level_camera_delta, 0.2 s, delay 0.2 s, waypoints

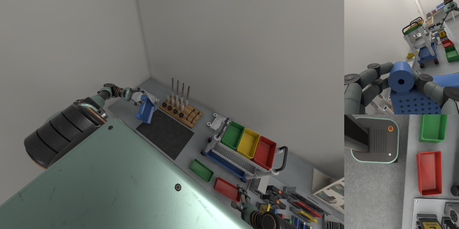R 285 690 -59, -10 99 12, 52 -5 85, 126, tips 0 -101 126, 12 103 129, -12 102 129. L -181 545 508, 97 8 -24, -24 56 -79, 22, tips 0 21 144, 12 -20 145, -12 -17 144. Base. Head 37 55. Camera 878, 0 82 57, 100 0 0

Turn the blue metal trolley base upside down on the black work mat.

R501500499500499501500t500500500i500500501m500500500 L497503502501499501486t500467484i500527488m500525488 B500500500
